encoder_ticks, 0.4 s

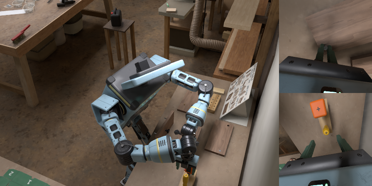R joints 127 35 -85 77 95 -102 118, 592 -237 1038, 0 0 -100, 97 25 0, 72. L joints 117 11 -106 94 87 -74 67, 462 -2 817, 1 1 -100, 28 96 1, 13. Torso joints 396. Base. Camera 959 -949 2312, -50 54 -68, 77 64 -5
3498,2445,1079,2921,3132,888,3389,72,3376,2171,837,3118,3042,1207,2813,13,396,0,0,2048

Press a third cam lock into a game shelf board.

3498,2445,1079,2920,3132,888,3389,72,3369,2170,834,3114,3035,1212,2812,0,396,0,0,2048
